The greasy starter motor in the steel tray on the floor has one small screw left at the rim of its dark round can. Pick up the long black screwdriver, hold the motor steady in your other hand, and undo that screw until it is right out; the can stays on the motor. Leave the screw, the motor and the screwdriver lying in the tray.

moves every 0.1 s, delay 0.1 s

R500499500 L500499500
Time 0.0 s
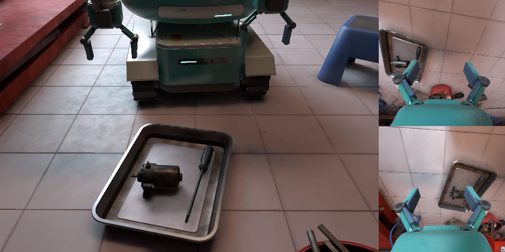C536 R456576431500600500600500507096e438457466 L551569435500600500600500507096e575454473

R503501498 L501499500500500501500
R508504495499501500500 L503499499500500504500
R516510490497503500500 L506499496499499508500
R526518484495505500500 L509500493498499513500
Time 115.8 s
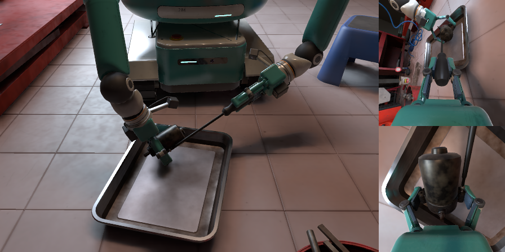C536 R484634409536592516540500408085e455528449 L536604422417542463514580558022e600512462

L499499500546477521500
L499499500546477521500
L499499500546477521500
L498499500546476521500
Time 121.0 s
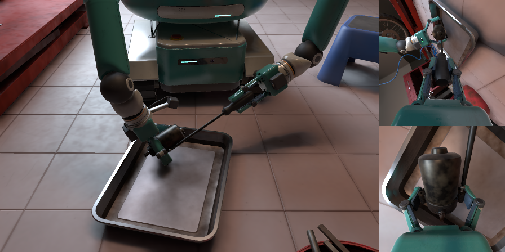C536 R484634409536592516540500408085e455528449 L536604422417542463549586488022e600512462

L499499500546477521500
L499499499546477521500
L499499500546477521500
L499499500546477521500
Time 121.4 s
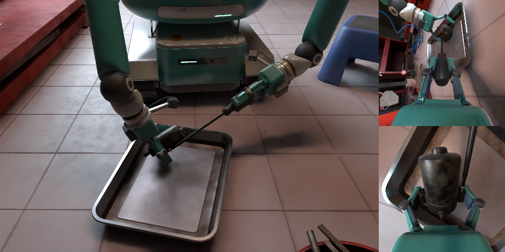C536 R484634409536592516540500408085e455528449 L536604422417542463514580558022e600512462

L499499500546476521500
L498499500546476521500
L498499500546477521500
L499499500546477521500
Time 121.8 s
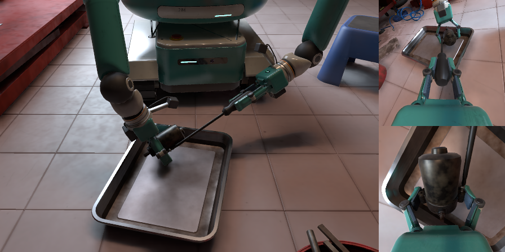C536 R484633409536592516540500408085e455528449 L536604422417542463470524592022e600512462

L499499501546477521500
L499499501546476521500
L498498500546476521500
L499498500546477521500
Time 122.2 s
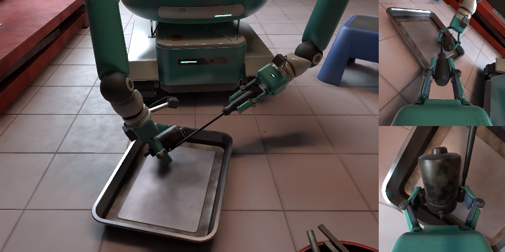C536 R484634409536592516540500408085e454528449 L536604422417542462445453569022e600512463

L499499500545477521500
L499499500545476521500
L499499500546476521500
L499499499546477521500
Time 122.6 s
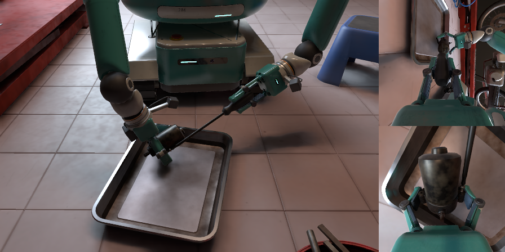C536 R484633409536592516540500408085e454528449 L536604422417542462454411503022e600512463

L499499500546477521500
L499498500542478519500
L503497502521489509500
L506495503496502498500
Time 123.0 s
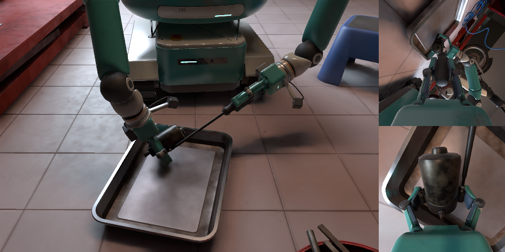C536 R484634409536592516540500408085e455528449 L536604422417542463484419443022e600512462

L505495503474513488500
L502497501460520482500
L500498500455523480500
L500498500454524479500
